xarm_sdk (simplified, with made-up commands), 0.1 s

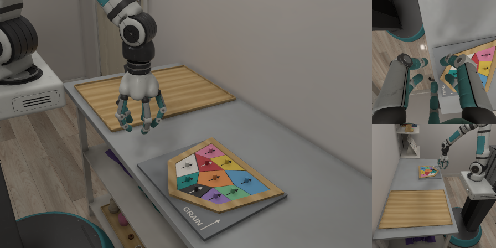R 299 -307 164, 1 0 -100, 44 -90 1, 53, tips 0 -34 146, 33 -11 147, 20 28 147, -20 28 147, -33 -11 146. Base. Camera -70 -1023 641, 51 70 -51, 83 -56 6
arm.set_servo_cartesian([299.0, -306.5, 163.6, 179.7, -0.3, 26.3])
arm.set_gripper_position(284)
arm.move_thumb(0.0, -34.3, 146.3)
arm.move_index(33.1, -11.1, 146.8)
arm.move_middle(20.1, 27.9, 146.9)
arm.move_ring(-20.0, 28.2, 146.9)
arm.move_little(-32.8, -10.6, 146.4)
base.move(0.0, 0.0, 0.0)

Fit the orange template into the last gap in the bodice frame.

arm.set_servo_cartesian([297.2, -305.5, 164.3, 180.0, -0.2, 26.4])
arm.set_gripper_position(286)
arm.move_thumb(0.0, -34.4, 147.1)
arm.move_index(33.2, -11.2, 146.8)
arm.move_middle(20.2, 28.5, 146.9)
arm.move_ring(-20.0, 28.3, 146.9)
arm.move_little(-32.8, -10.5, 147.0)
base.move(-0.1, -0.1, 0.0)
